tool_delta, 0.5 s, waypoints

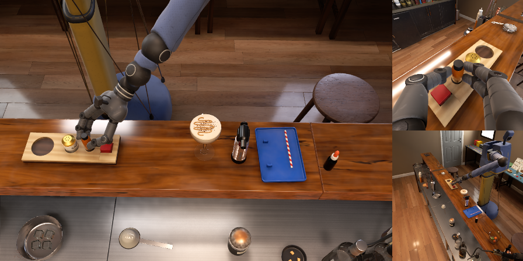R -335 971 599, -63 59 -51, -63 0 78, 21, tips 0 -23 177, 15 20 179, -15 21 178. Base. Camera 1308, 0 84 54, 100 0 0

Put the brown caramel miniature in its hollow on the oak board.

R494500505500500500485t500511496i500490497m500493498 B500500500
